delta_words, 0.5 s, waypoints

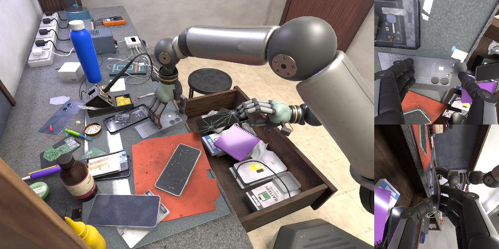R 192 454 515, -99 8 6, -8 -100 1, 0, tips 0 -6 145, 23 12 144, 0 10 144, -23 6 147. L -53 496 553, -2 100 -1, 80 3 59, 91, tips 0 55 145, 23 -54 147, 0 -54 147, -23 -53 146. Camera 514, 2 70 72, 100 -2 0

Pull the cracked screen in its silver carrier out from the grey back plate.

R left 1 tipaway 0 open 1t500515492i500488494m500495498r500484492 L left 7 down 6 near 6 tipnear 2 tipleft 2 open 12t500508498i500497500m500495500r500494501
